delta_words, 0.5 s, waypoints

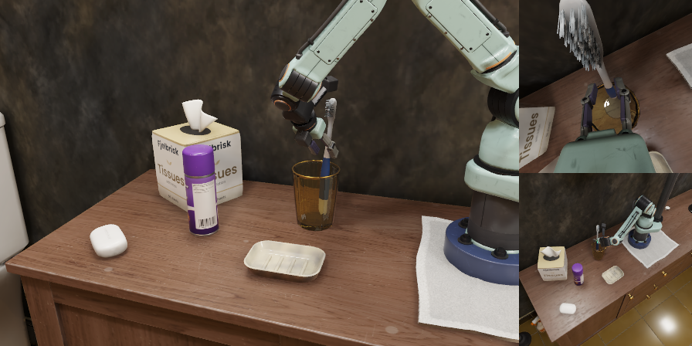R 119 321 913, 38 71 59, 84 0 -55, 30. Camera 474, -1 37 93, 100 3 0

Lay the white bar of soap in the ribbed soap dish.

R left 38 up 41 near 38 tipaway 1 ccw 7 open 9
